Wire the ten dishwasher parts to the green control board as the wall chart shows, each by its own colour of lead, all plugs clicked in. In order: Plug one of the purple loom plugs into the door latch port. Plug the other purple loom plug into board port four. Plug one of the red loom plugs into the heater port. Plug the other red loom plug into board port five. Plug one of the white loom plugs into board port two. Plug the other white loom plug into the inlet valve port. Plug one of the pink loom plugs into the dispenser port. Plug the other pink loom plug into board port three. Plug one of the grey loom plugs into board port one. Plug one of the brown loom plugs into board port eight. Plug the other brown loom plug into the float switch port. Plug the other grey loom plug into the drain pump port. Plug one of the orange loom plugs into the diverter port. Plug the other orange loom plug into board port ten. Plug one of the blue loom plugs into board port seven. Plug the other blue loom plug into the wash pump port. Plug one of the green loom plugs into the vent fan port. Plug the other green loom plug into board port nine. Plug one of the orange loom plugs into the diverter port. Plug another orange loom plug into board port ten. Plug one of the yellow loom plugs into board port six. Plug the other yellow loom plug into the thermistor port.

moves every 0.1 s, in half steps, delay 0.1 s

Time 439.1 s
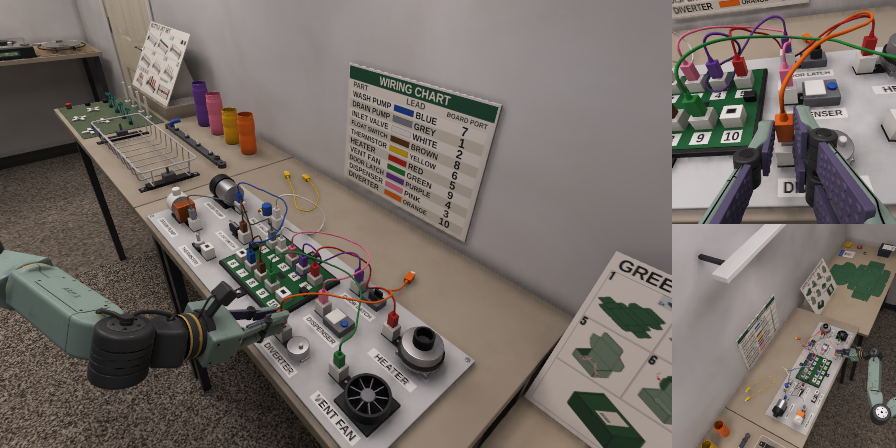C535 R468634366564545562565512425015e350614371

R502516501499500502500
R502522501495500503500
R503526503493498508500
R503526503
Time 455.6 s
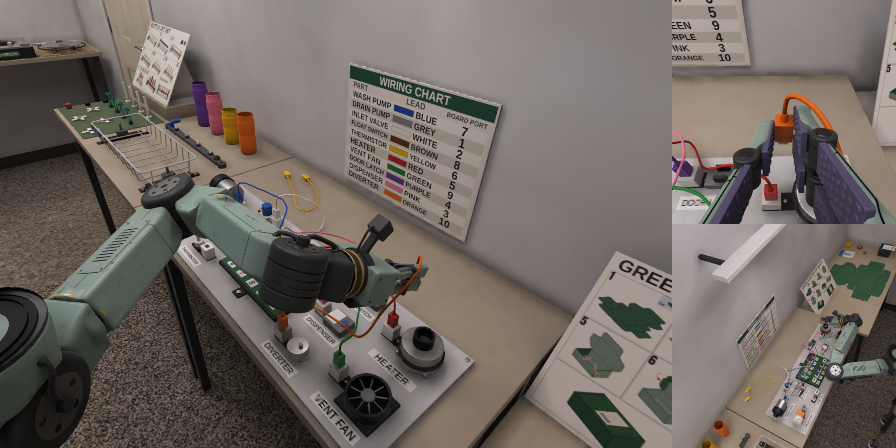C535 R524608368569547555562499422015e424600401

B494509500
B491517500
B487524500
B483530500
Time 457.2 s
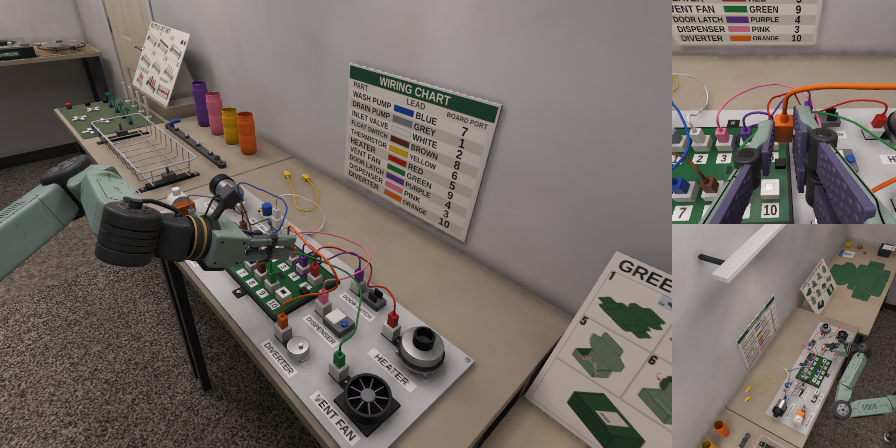C535 R469608386570547555562499422015e369600419

R503502500 B494510500
hold
hold
hold
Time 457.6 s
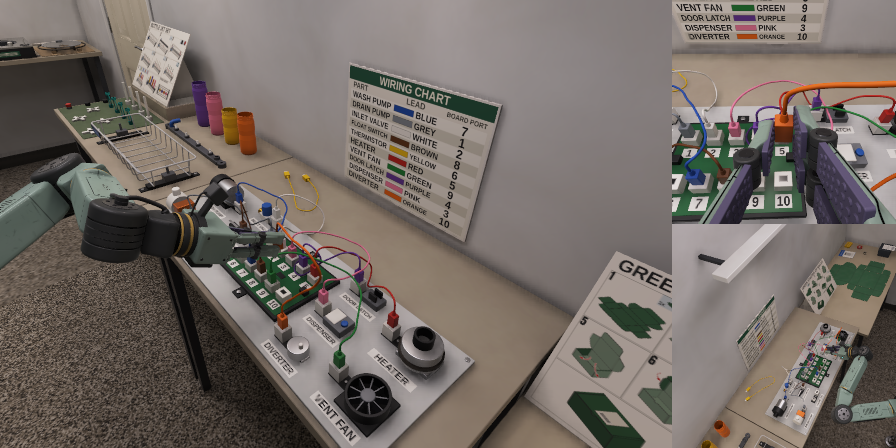C535 R466608387569547555562499422015e366600420

hold
hold
hold
hold
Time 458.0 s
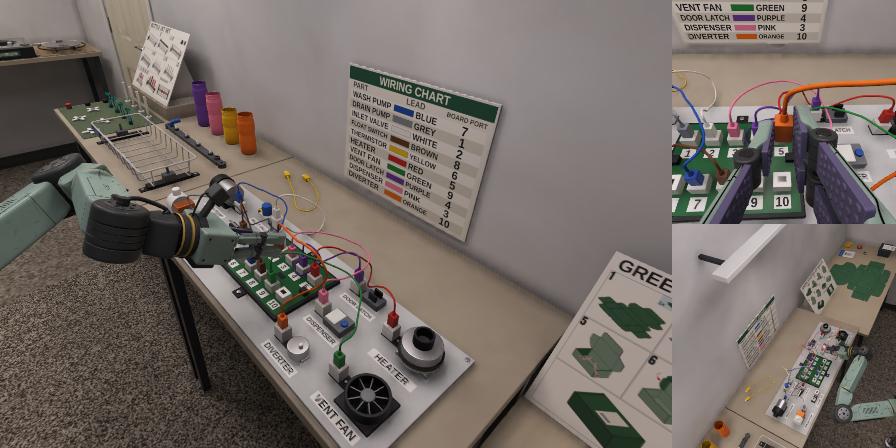C535 R466608387569547555562499422015e366600420

R502540501497498500500
R502586501497496500500
R503614503496496499500
R502610501494496500500
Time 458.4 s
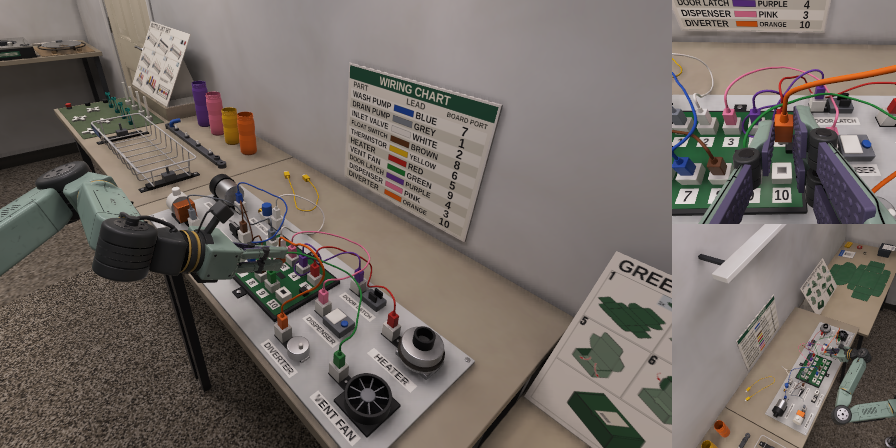C535 R467622388568548555564498423015e366607421

R500574500
R500534500
R500514500
R500510500
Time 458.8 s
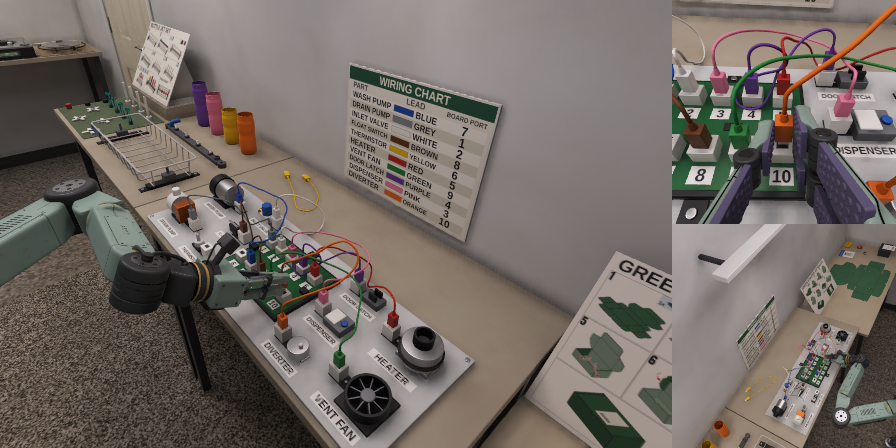C535 R467632388568549555565497424015e365612421

R500512500
R500516500499500502500
R502518501496500505500
R502524501495500506500
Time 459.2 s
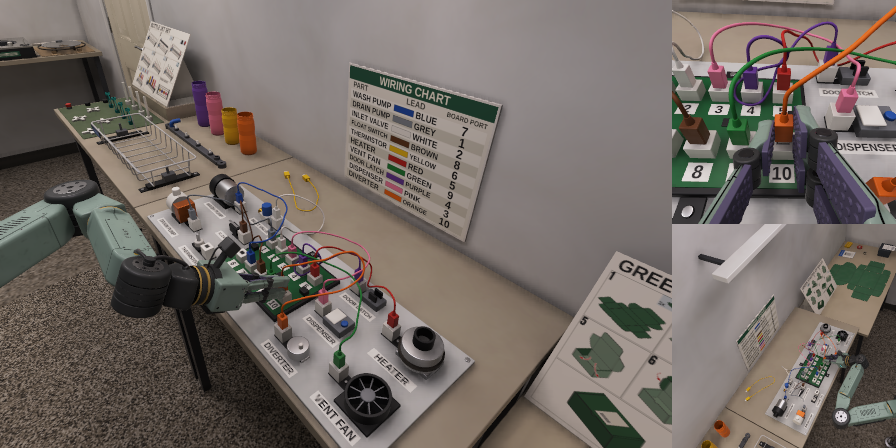C535 R467634388568549555565496424015e365614421

R502522501495500506500
hold
hold
hold
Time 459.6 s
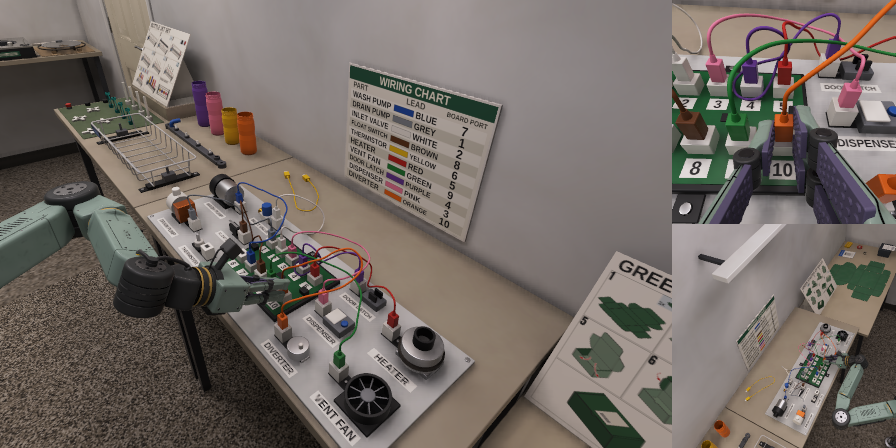C535 R467636388567551554565496424015e365615420

hold
hold
hold
hold
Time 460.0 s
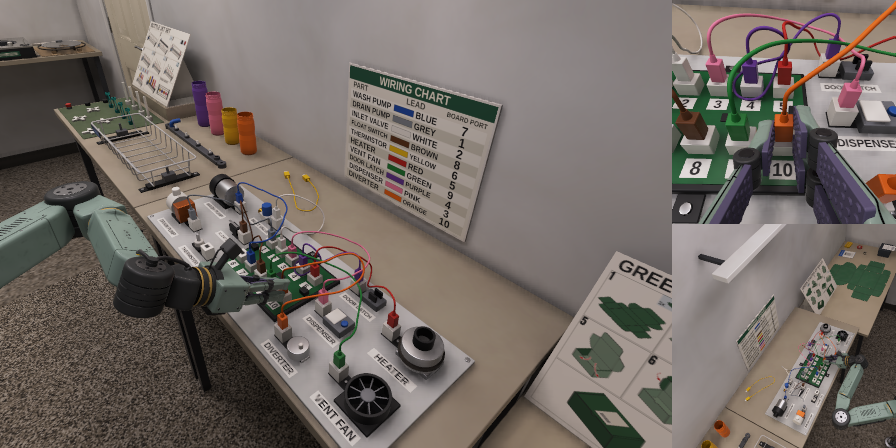C535 R467636388567551554565496424015e365615420

hold
hold
hold
R503504500499500504510
R503498500499500504511
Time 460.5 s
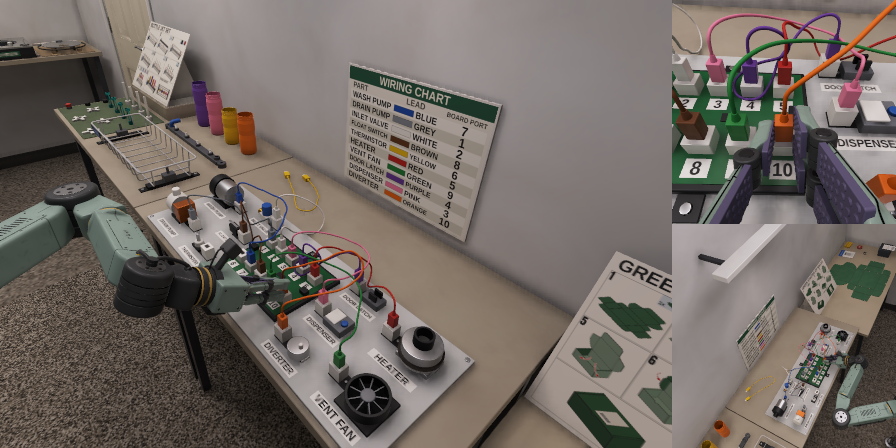C535 R467636388567551554565496424015e365614420

R502496501
hold
hold
R495496496
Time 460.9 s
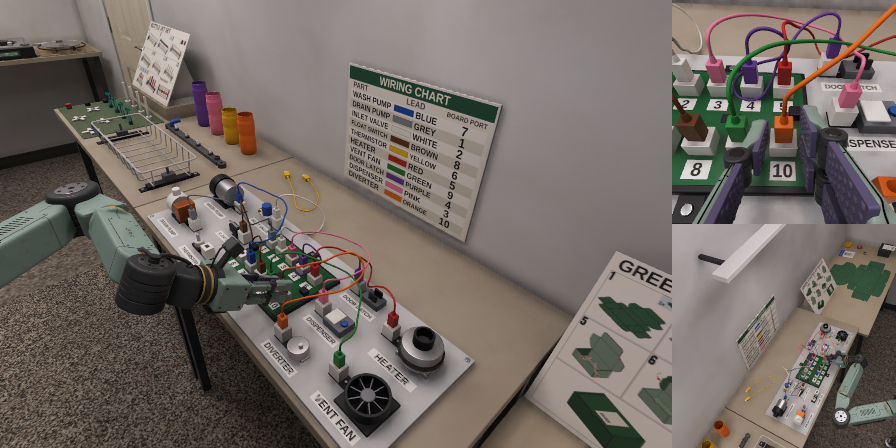C535 R467636388566552554565497424026e365614420

R471476475e497460503
R448452457500500503504e497412503
R460424467504500514500e505366494
R486404488506502529500e513356479
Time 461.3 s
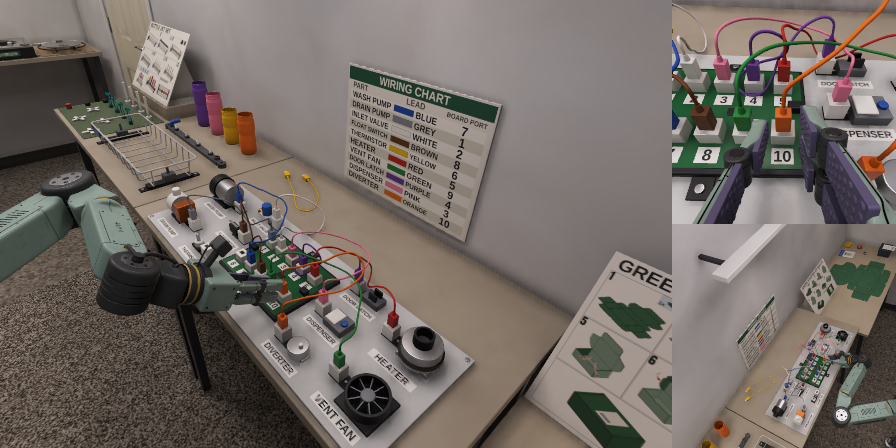C535 R462631384566553554565497424026e365605421

R503388500507502538500e522372472
R508394507507504538500
R518412534507506538500
R528438565507506538500
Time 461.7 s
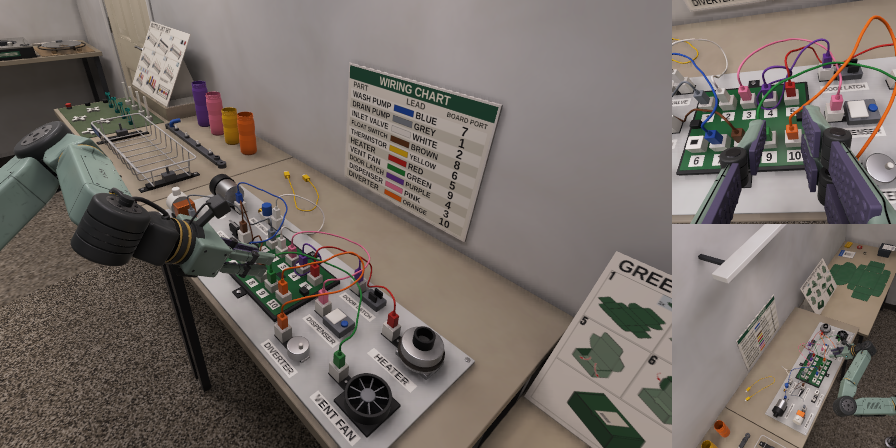C535 R460610382553564556562515423030e368581416

R537468588505506539500
R542488598504508538500
R542498601504508535500
R542500604504508535500
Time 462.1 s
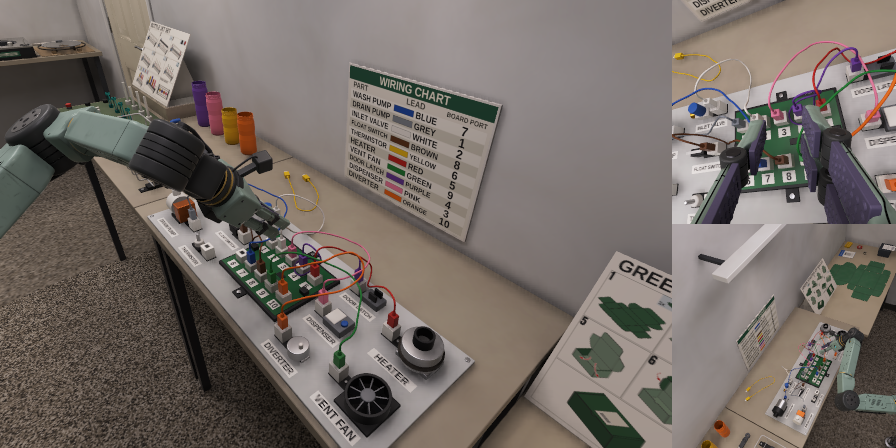C535 R467602398537575555551534421030e371574413

R542500601502510537500
R543500602500510537500
R545502603500512537500
R540506594499512531500
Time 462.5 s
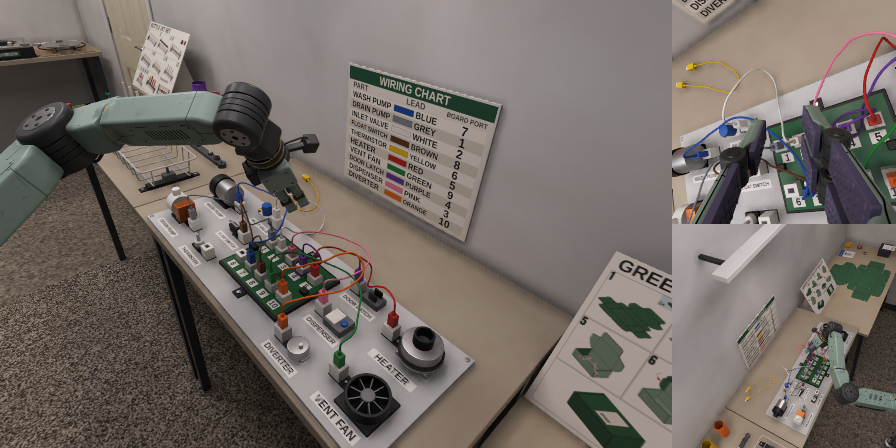C535 R477601422516583553533546417030e383572408

R524504561501508520500
R509502524
R502500504
hold
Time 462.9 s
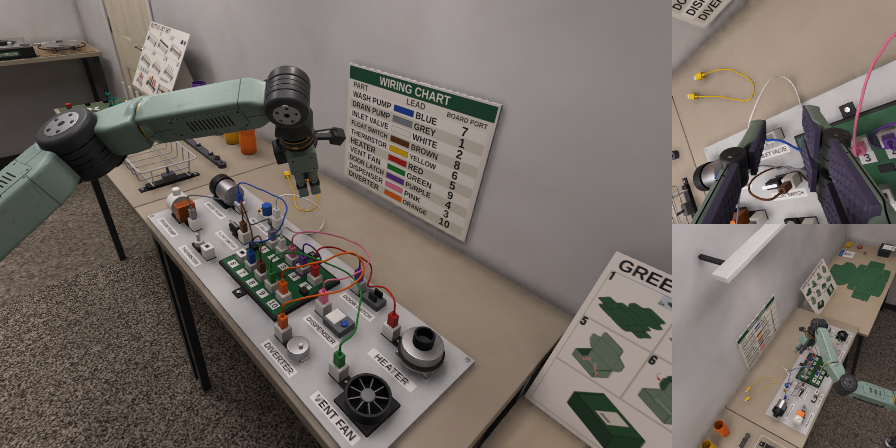C535 R481602432508585551523549416030e388572405

hold
R500502500 B501502500
B503506500
B506512500
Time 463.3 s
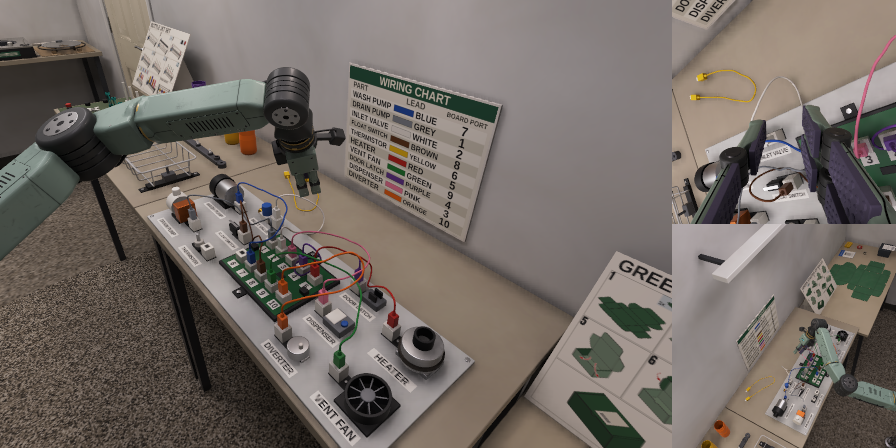C535 R481602433509585552523549416030e388572405

B508518500
B510523500
B512526500
B514530500
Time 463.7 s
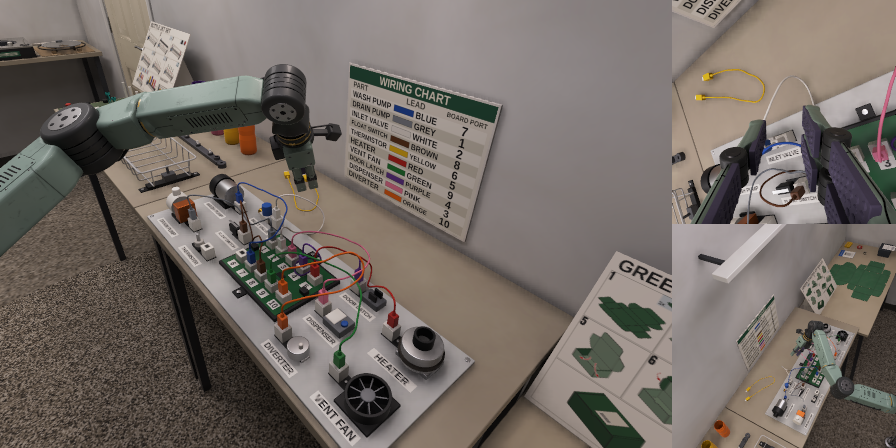C535 R479602440509585552523549416030e386572412

B516535500
B517538500
B518540500
B519542500
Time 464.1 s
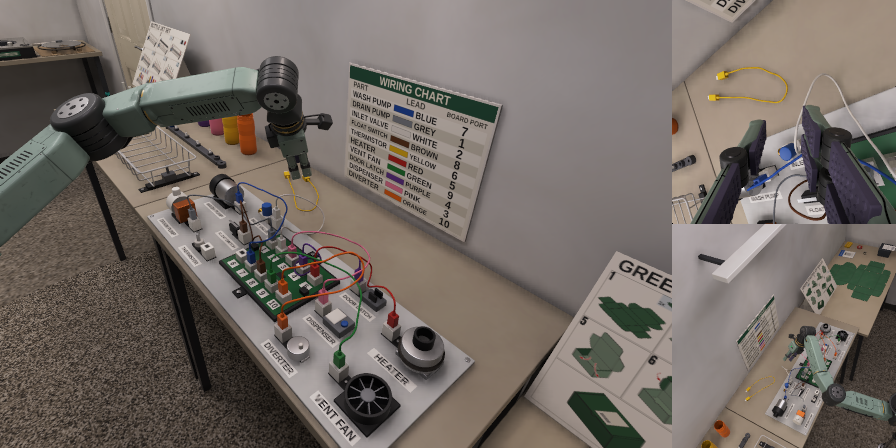C535 R474602456509585552523549416030e380572431

B520544500
B521545500
B521546500
B521545500
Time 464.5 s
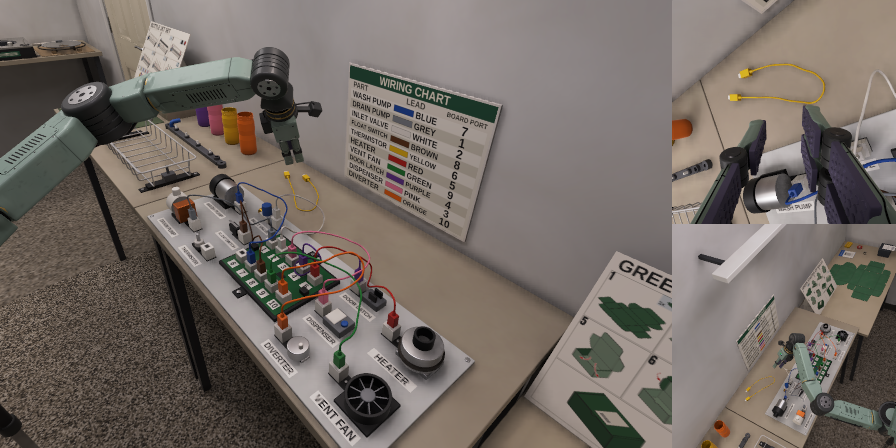C535 R469602473509585552523549416030e376572446

B520546500
B519543500
B519541500
B519539500
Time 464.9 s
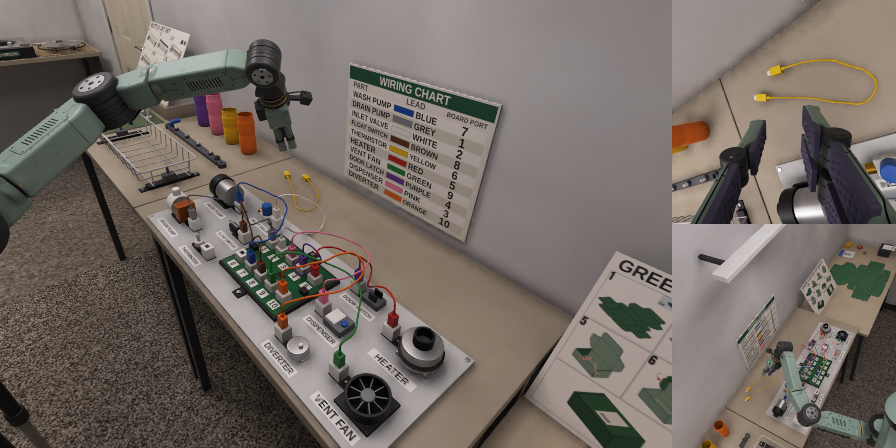C535 R463602493509585552523549416030e371572465

B517536500
B515534500
B513530499
B511525500
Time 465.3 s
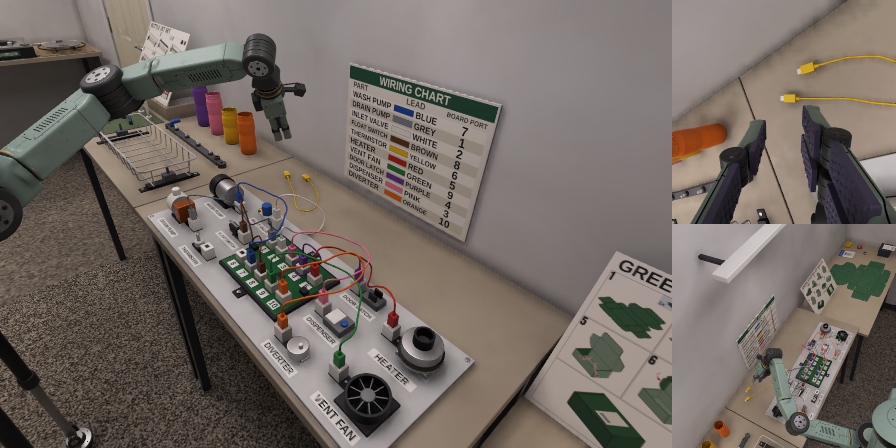C535 R458602510509585552523549416030e365572484

B509520500
B507516500
B505511500
B503506500
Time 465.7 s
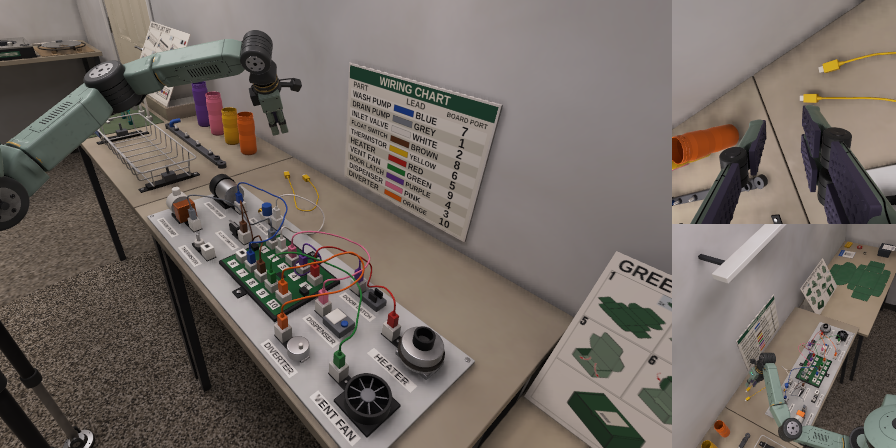C535 R456602518509585552523549416030e363572491

hold
hold
hold
hold
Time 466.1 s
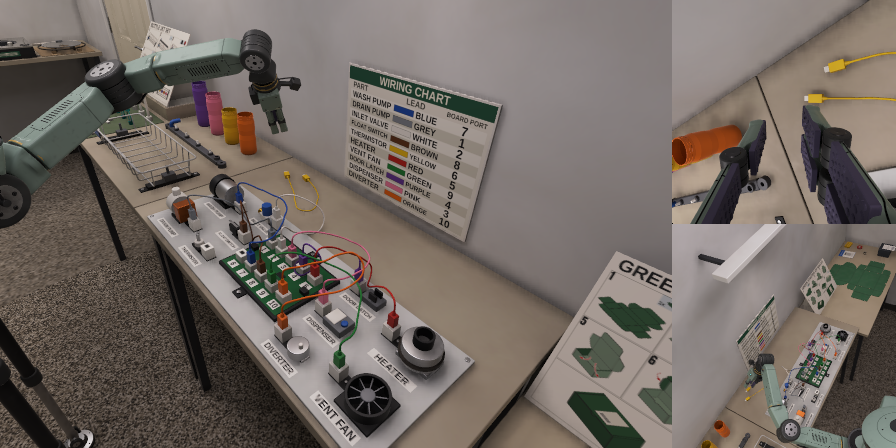C535 R456602519509585552523549416030e363572492

R502504504500500503500
R508530521498504514500
R518564537495510527500
R519594536492512536500
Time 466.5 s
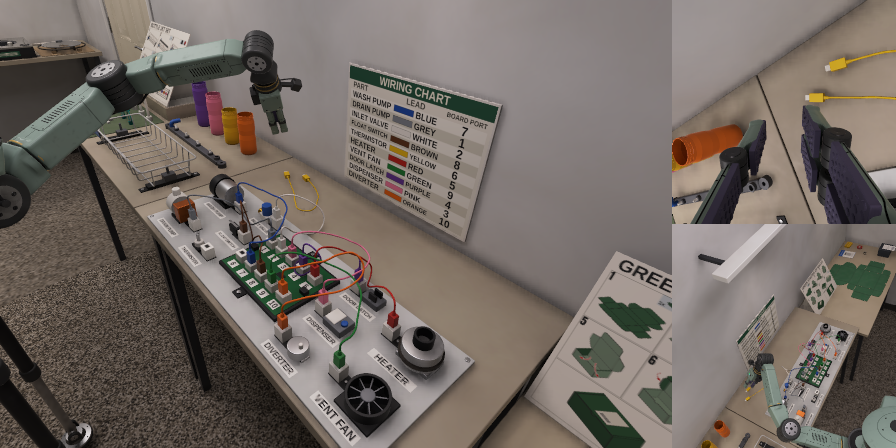C535 R457606522504586551518550415030e368575490

R514604523492512536500
R508606515492510530500
R507600514493514526500
R505566510493538529500
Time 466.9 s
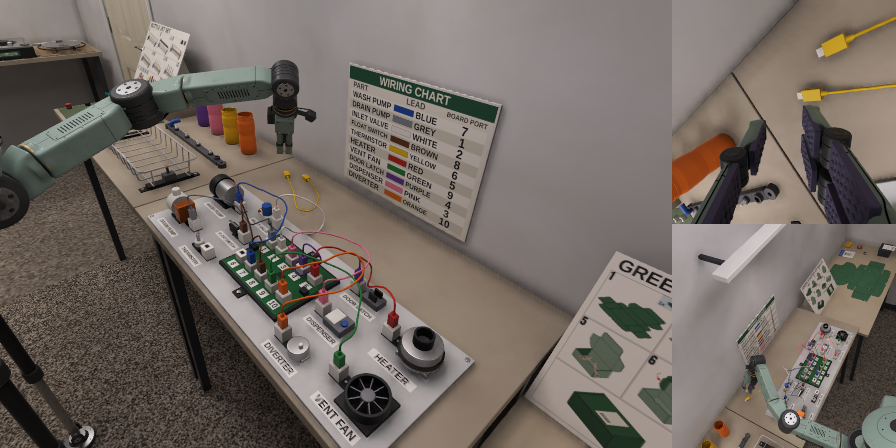C535 R459624527489588546502547412030e377583487

R505526504491564535500
R500498500490578539500
R500498500488578540500
R500500500487580542500
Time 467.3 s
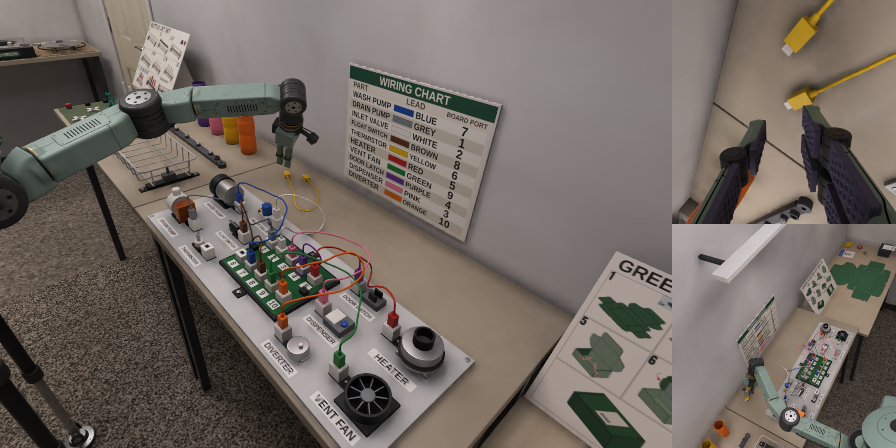C535 R460632528485587546451534420030e380586486

R500500500488580540500
R500500500488580540500
R500500500488576538500
R500500500492548525500
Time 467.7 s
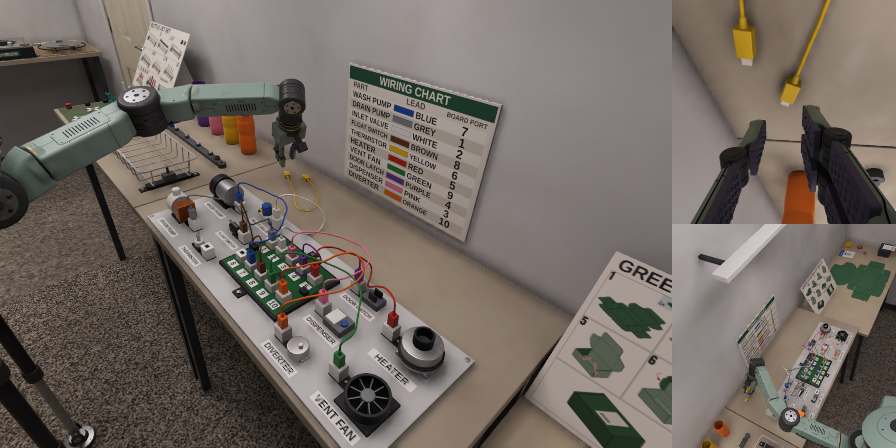C535 R460632528486587547413511453030e379585486

hold
hold
R501500498500500500500
hold
